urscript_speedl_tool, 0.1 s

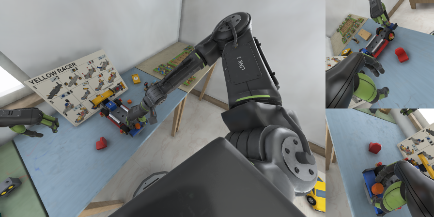R -126 497 282, 0 100 -2, -100 0 -7, 32, tips 15 23 124, 24 71 125, 6 71 125, -10 41 63, -22 40 57. L -467 405 201, -1 100 0, -84 -1 -54, 33, tips 16 -23 124, 24 -70 126, 6 -71 125, -10 -41 66, -21 -39 59. Base. Camera 583, 0 78 62, 100 0 0

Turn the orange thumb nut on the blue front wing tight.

speedl(in_tool([-0.005, -0.004, -0.002, 0.02, -0.01, -0.36]), a=5) # right
rq_move(169) # right
set_thumb([0.000, 0.000, 0.000]) # right
set_index([0.000, 0.000, 0.000]) # right
set_middle([0.010, 0.005, 0.001]) # right
set_ring([0.000, 0.000, 0.011]) # right
set_little([0.000, 0.000, 0.000]) # right
speedl(in_tool([0.001, -0.003, -0.001, 0.00, 0.00, 0.00]), a=5) # left
rq_move(169) # left
set_thumb([0.000, 0.000, 0.000]) # left
set_index([0.000, 0.000, 0.000]) # left
set_middle([0.000, 0.000, 0.000]) # left
set_ring([0.000, 0.000, 0.000]) # left
set_little([0.000, 0.000, 0.000]) # left
set_base([0.000, 0.000, 0.00])
